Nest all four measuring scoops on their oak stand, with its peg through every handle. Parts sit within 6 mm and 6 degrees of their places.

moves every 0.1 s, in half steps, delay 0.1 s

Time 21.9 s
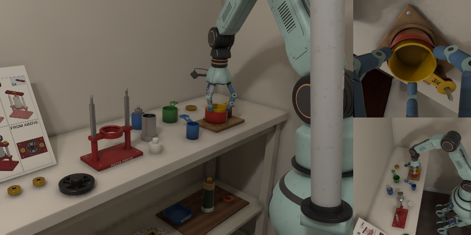C520 R542595549500600501557499582071t500457646i538522647m462522647e564477485

Rt500496500i504502500m496502500
Rt500496500i502501500
Ri501501500m499501500
hold
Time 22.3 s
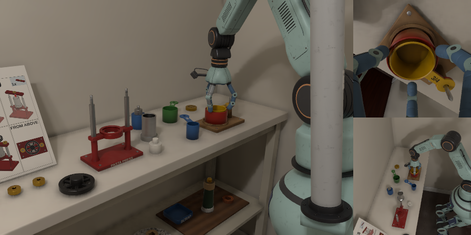C520 R542595549500600501557499582079t500453646i541523646m459524647e564477485

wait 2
R496484501500498500500
R488468503500496500500t500501500i499499500m501499500
R460466508500484500500t500505500i494497500m506496500
R428476515500472500500t500501500i499500500m501499500
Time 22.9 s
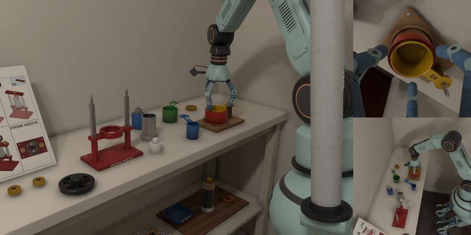C520 R540590550500600501554499584078t500453646i541523646m459524647e564476483

R408486521500464500500
R401490522500462500500
R399496523498460501500
R399504523498460501500i501500500
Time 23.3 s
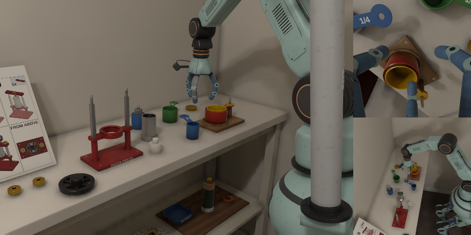C520 R520587554501600501530499596076t500454646i540523646m460523647e555483488

R407512520500464500500
R418518517501468502500
R443524512501478502500
R468524507501488502500
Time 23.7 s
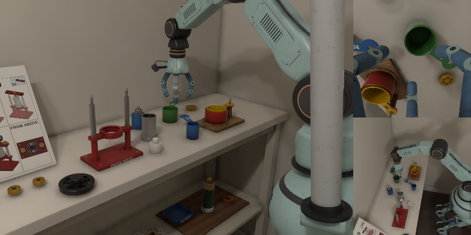C520 R501590558501600500504500600076t500453646i540523646m460523647e546493493

R487516502
hold
R502500499500500500500
R501500502
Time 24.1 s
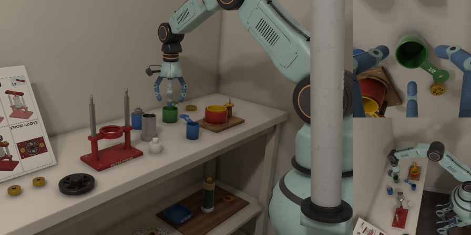C520 R498592559500600501501499600076t500453646i540523646m460523647e545494494

hold
Ri499500500m501500500
R502506499t500504500i495497500m505497500
R502512499t500503500i497499500m502499500
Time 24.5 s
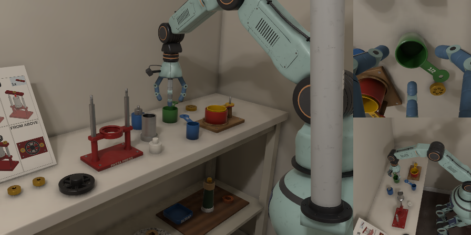C520 R498593559500600501501499600074t500454646i539523646m461523647e545495494

R500520500t500504500i496497500m504497500
R500524500t500501500i501500500m499500500
R500524500i501500500m499500500
R500522500i501501500m499501500
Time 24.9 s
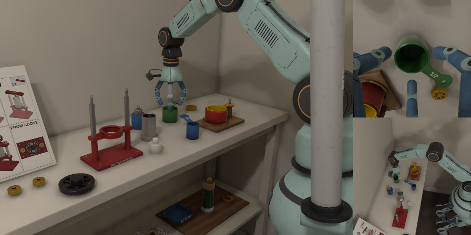C520 R498598559500600501501499600069t500457646i537521646m463521647e544496495

R500518500
R500512500
hold
R500502500
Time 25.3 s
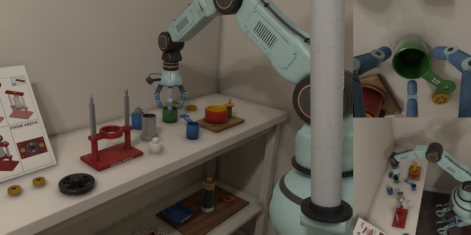C520 R498601559500600501501499600070t500457646i537522646m463522647e543498496

Rt500505500i496498500m504497500
hold
Rt500505500i496497500m504497500
Rt500505500i496497500m505498500
Rt500505500i496497500m505498500
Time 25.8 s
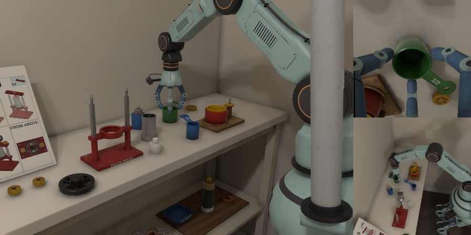C520 R498601559500600501501499600060t500462646i534519647m467519647e543498496

Rt500500501i499500500m501500500
Rt500503499i495497498m505497498
Rt500507498i490495497m509494497
Rt500509497i488493496m512493496
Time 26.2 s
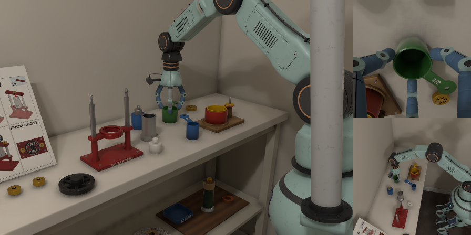C520 R498601559500600501501499600058t500463647i533519647m468519647e543498496

Ri489494497
hold
hold
R500482500
R503462501
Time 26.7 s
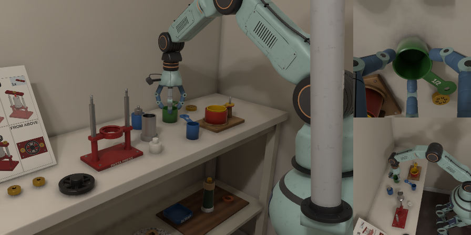C520 R498600559500600500501500600056t500465646i532518646m468518646e544497496

R518446498500506500500
R536434492498514501500
R557434488498522501500
R574442484500530500500
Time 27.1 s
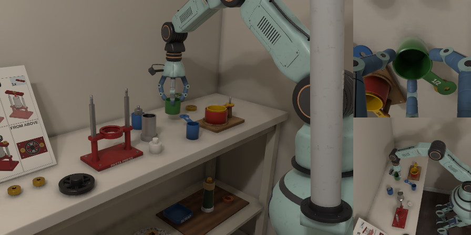C520 R502590558500600500506500600056t500465646i532518646m468518646e547491493

R584452481500534500500
R591460481499536498500
R591470481499538498500
R594478482499538498500
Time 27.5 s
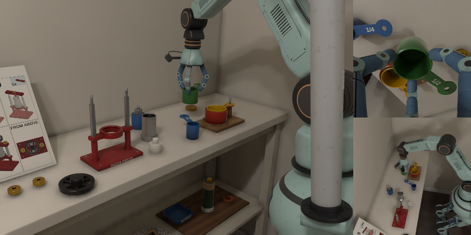C520 R522578554499600500533500594056t500465646i532518646m469518646e561477483

R589494481499536498500
R576508484499532498500
R551520489500520500500
R524526496500510500500
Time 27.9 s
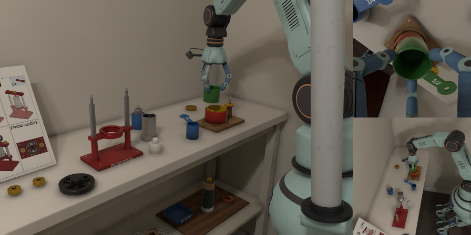C520 R540578550499600500556500583056t500465646i532518646m469518646e567472479

R509518499
hold
hold
hold
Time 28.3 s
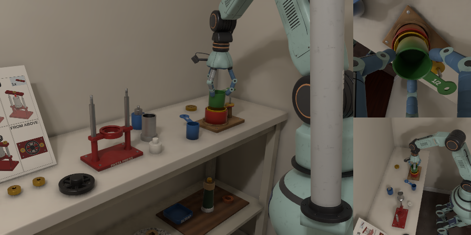C520 R542581549499600500558500581056t500465646i532518646m469518646e567472479

R499506498501500497500
R499514496
R499522496
R500526500
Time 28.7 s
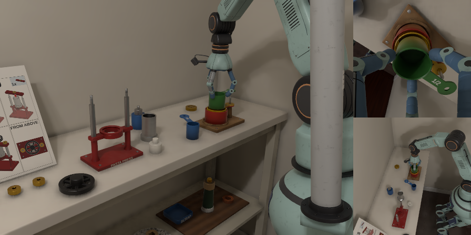C520 R542584549501600500558499581056t500465646i532518646m469518646e566473480

R500530500
R500532500
R500530500
R500526500
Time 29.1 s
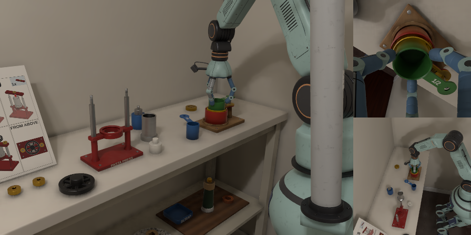C520 R542590549501600500558499581056t500465646i532518646m469518646e565475483

R500520500
R500514500
R500506500
R500502500
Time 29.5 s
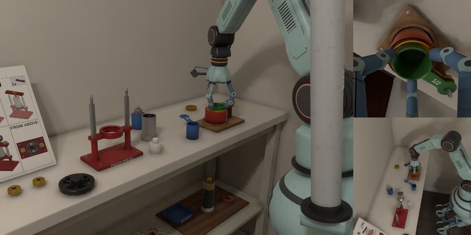C520 R542594549501600500558499581056t500465646i532518646m469518646e564476485

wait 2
Rt500506498i492496498m508495498
Rt500502500i497499500m503498500
Rt500499500i501501500m499501500
Rt500497500i503501500m497502500
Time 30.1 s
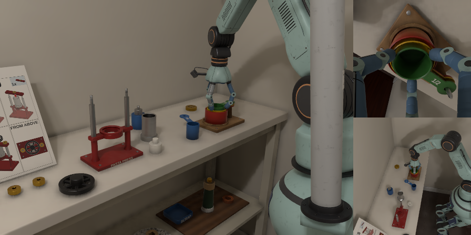C520 R542594549501600501558499581058t500463646i533519646m467518647e564476485

Rt500496500i503502500m497502500
hold
Rt500497500
Rm499501500
hold
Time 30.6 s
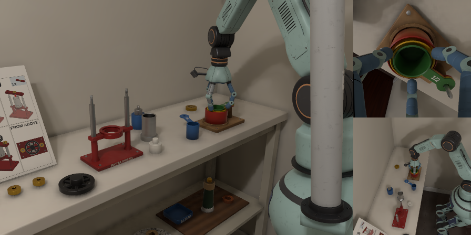C520 R542594549501600501558499581066t500459646i535521646m465520647e564476485

hold
R498482497500496500500i501500500
R492468488500488500500i500500501
R476468468500468500500t500504499i495497499m505497499
R461476447499448498500t500503500i498499500m502499500
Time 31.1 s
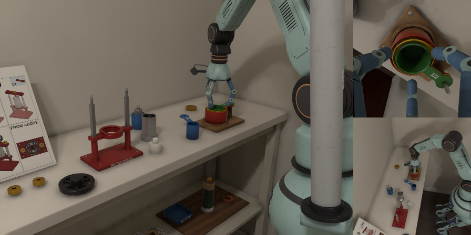C520 R541589547501600501552499585066t500458646i536521647m464521647e565474480

R453486435499436498500t500503500i496498499m504497499
R449492433500430500500t500499500i500500501m500500501
R448498431498426501500t500500501m499500500
R450504430497428499500i501501500
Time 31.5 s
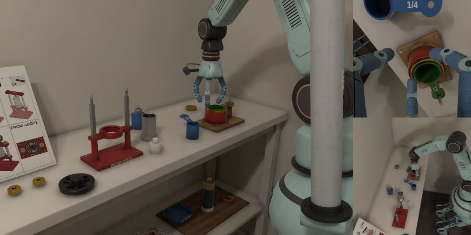C520 R532586535501600501512499599059t500461646i532519646m468519646e564471474

R453512435497434499500
R458518442498440501500
R469524458498458501500
R480526475498474501500
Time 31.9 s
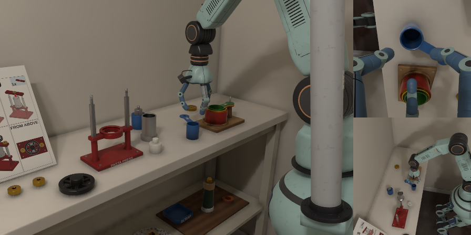C520 R521589521501600501462500593061t500461647i533519646m466519646e561469468

R492518491500488500500
R498506497
hold
hold
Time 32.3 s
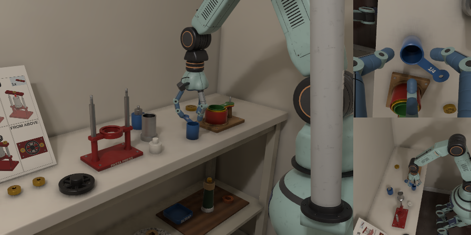C520 R519592517501600501451500587061t500461647i533520646m466519646e559470469

R501506502t500503499i497498500m503499500
R501514502498502501500t500505499i496497500m504498500
R500522500499502503500t500503500i498498500m503499500
R500526500t500503500i497498500m503498500
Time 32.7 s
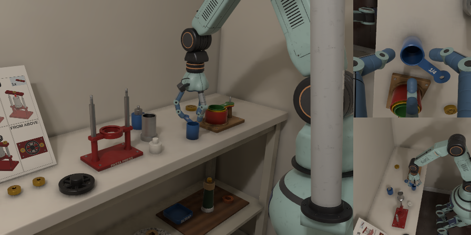C520 R519594518500600500452500588055t500465646i531518646m469518646e558471470

R502526499t500499500i500500501m500500501
R500522500t500499500i500501500
R500516500i501501500m499500500
R500510500
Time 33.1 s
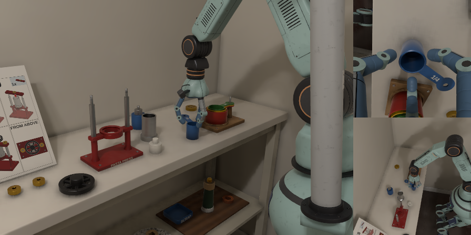C520 R519600518500600501452499588054t500465646i530517647m469518647e557473472

R500506500
hold
hold
Rt500505500i496497500m504498500
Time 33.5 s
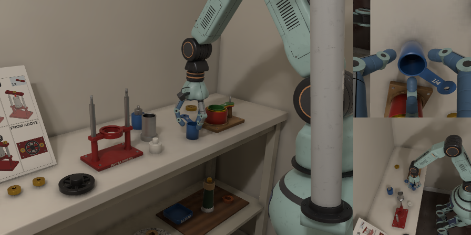C520 R519601518500600501452499588054t500465646i530518647m469517647e556473473

hold
Rt500505500i496497500m504498500
Rt500505500i496498500m504498500
Rt500505500i496498500m504498500
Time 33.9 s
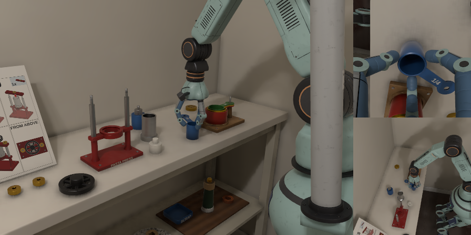C520 R519601518500600501452499588044t500470646i526515647m473515647e556473473

Rt500499500i498499500m504498500
Rt500502499i496498499m504498499
Rt500506498i492495497m508495497
Rt500510497i488493495m511494495
hold
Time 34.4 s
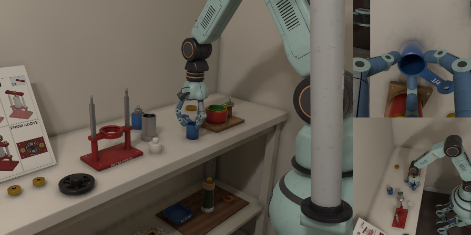C520 R519601518500600501452499588040t500472646i525514646m475514647e556473473

hold
R500482500i489494496
R501464502498502501500
R511444512498514501500
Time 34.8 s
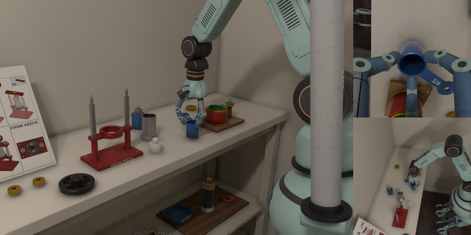C520 R519597518499600500452500588040t500472646i525514646m475514646e558472471

R520434525500528500500
R532434543500544500500
R541438557500556500500
R547448565499564498500
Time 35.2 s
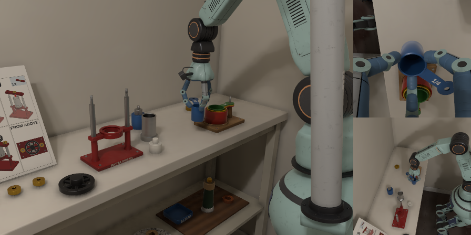C520 R525583526499600500482499598040t500472646i525514646m475514646e565468468

R547460565499566498500
R547470565500566500500
R548480564500566500500
R545496559499562498500
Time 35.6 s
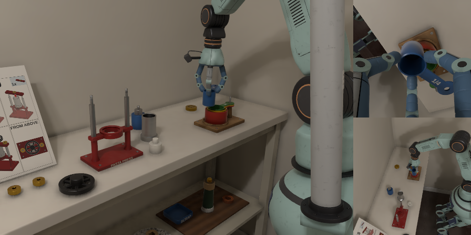C520 R536575540499600500532501595040t500472646i525514646m475514646e567469472

R539508553502554499500
R525520536502534499500
R512524518502518499500
R506518505
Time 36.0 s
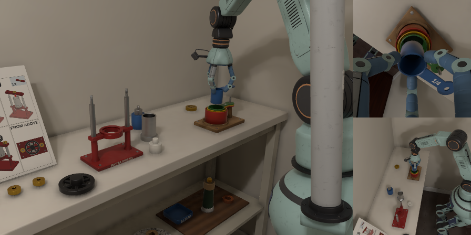C520 R542579549499600500557501582040t500472646i525514646m475514646e567472478

R501506502500502500500
R500500500500500500500
hold
R499500498
R499506498
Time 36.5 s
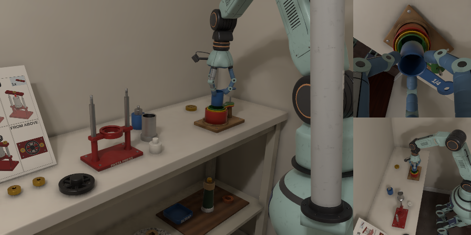C520 R542580549499600500558500581040t500472646i525514646m475514646e567472479

R497514499502500499500
R497522499
R500526500
R500530500
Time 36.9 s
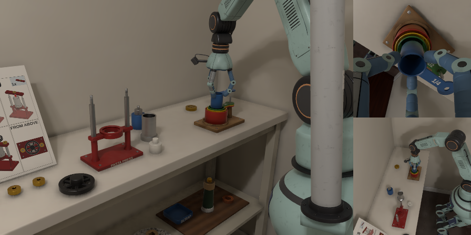C520 R542583549500600501558499581040t500472646i525514646m475514646e566473480

R500532500
R500530500
R500528500
R500520500
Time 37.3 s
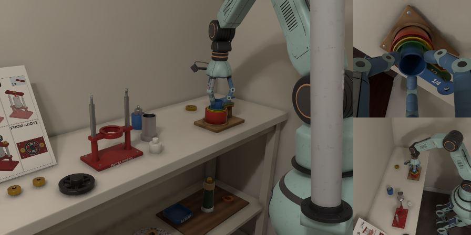C520 R542590549500600501558500581040t500472646i525514646m475514646e565475483

R500512500
R500506500
hold
hold
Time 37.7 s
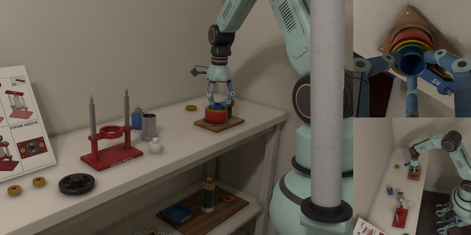C520 R542593549500600501558499581040t500472646i525514646m475514646e565476484

hold
Rt500504498i494497498m505497498
Rt500499500i499500500m501500500
Rt500498500i502501500m498501500
Rt500496500i504502500m497502500
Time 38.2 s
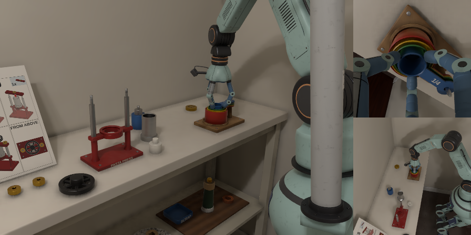C520 R542593549500600501558499581043t500471646i526515647m474515647e565476484

Rm497502500
Rt500497500
Ri501501500
Rt500499500
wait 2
R500480500
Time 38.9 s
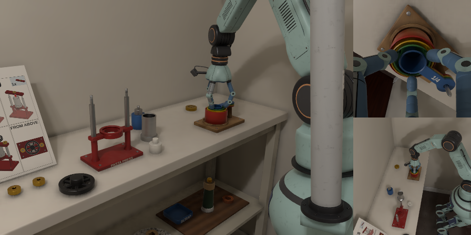C520 R542593549500600501558499581050t500467646i529517647m471516647e565476484

R500458500t500494500i505503500m495503500
R500432500t500483500i515509500m485509500
R500414500
R500408500
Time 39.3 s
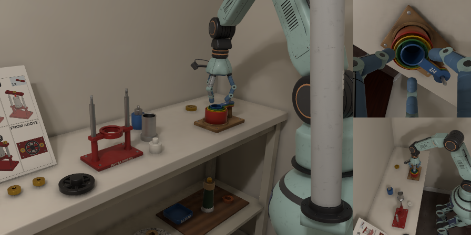C520 R542582549500600501558499581071t500456647i538522647m463521647e567472478

R500410500
R500428500
R500454500
R500476500
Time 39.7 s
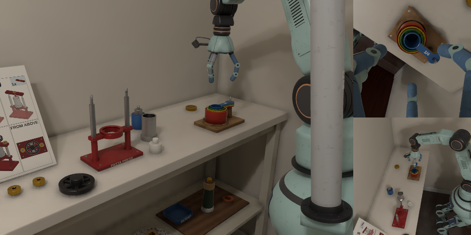C520 R542564549500600501558499581084t500450646i544525647m457525646e570468472

hold
hold
hold
hold
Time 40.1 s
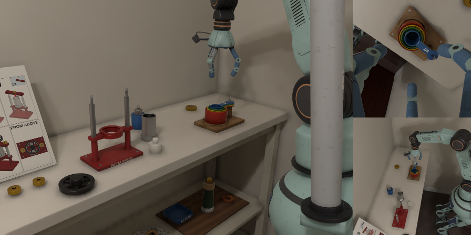C520 R542562549500600501558499581084t500450646i544525647m457525646e570468472

hold
hold
hold
hold
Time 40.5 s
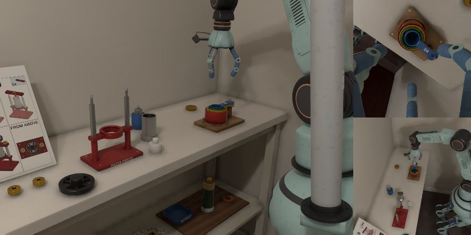C520 R542562549500600501558499581084t500450646i544525647m457525646e570468472

hold
hold
hold
hold
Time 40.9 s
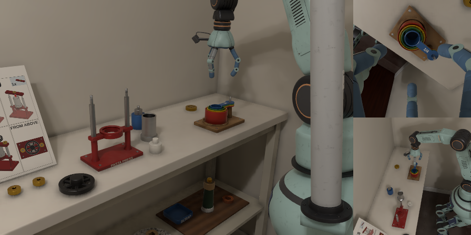C520 R542562549500600501558499581084t500450646i544525647m457525646e570468472

done
